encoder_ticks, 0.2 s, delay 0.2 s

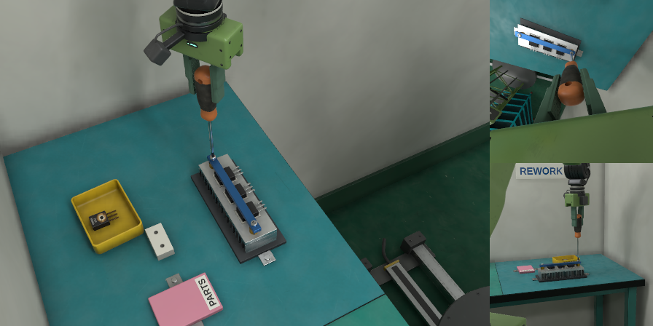R joints 4 29 106 0 44 106, 793 -55 219, 0 0 -100, 94 -34 0, 31. Torso joints 599. Base. Camera 625 533 769, 12 -64 -76, -99 -17 -1
2097,2384,3255,2047,2554,3251,31,599,0,0,2048

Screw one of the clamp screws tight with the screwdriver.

2096,2387,3255,2045,2553,3690,1,598,0,0,2048
